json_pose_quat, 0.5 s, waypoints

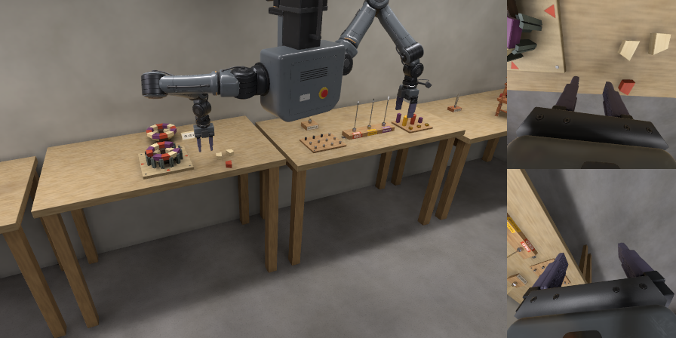R -111 -576 1108, 0 0 -100, -94 34 0, 94. L 325 310 963, 0 1 -100, -31 -95 -1, 46. Base. Camera -1149 907 1782, 74 -44 -51, -52 -86 -2
{"right": {"position": [-0.111, -0.576, 1.108], "rotation": [0.001, 0.576, -0.817, 0.002], "gripper": 0.094}, "left": {"position": [0.325, 0.310, 0.963], "rotation": [0.003, -0.988, 0.155, 0.000], "gripper": 0.046}, "base": [0.000, 0.000, 0.000]}

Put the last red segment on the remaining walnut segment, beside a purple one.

{"left": {"position": [0.272, 0.229, 0.931], "rotation": [0.002, -0.983, 0.185, -0.001]}}
